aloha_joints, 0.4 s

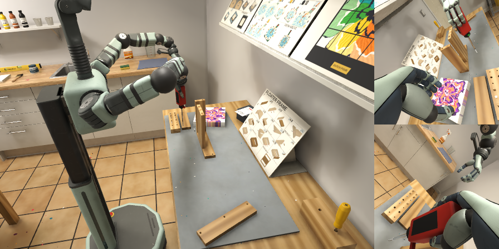R joints 117 27 73 101 36 -20 -78, 475 29 299, 2 9 -100, 22 97 9, 31, tips -7 16 101, 19 56 104, 5 65 105, -14 60 101. L joints 129 41 29 61 18 -70 -91, 569 317 323, -10 -12 -99, -43 90 -7, 38, tips 12 -14 105, 18 -65 105, 3 -65 105, -11 -65 102. Torso joints 833. Base. Camera 154 -1069 816, 26 81 -53, 94 -35 -7
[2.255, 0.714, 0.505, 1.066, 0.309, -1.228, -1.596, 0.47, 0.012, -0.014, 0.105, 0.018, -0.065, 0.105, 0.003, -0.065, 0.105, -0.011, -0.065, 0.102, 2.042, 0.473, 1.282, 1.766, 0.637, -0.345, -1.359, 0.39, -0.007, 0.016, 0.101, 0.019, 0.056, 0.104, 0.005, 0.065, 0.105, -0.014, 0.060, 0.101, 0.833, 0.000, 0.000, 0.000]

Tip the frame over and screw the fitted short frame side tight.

[2.211, 0.748, 0.753, 1.298, 0.384, -0.958, -1.243, 0.47, 0.012, -0.014, 0.105, 0.018, -0.065, 0.105, 0.003, -0.064, 0.105, -0.011, -0.065, 0.102, 2.183, 0.698, 1.222, 1.786, 0.701, -0.534, -1.453, 0.20, 0.016, 0.065, 0.077, 0.017, 0.032, 0.093, 0.004, 0.043, 0.097, -0.011, 0.052, 0.098, 0.833, 0.000, 0.000, 0.000]
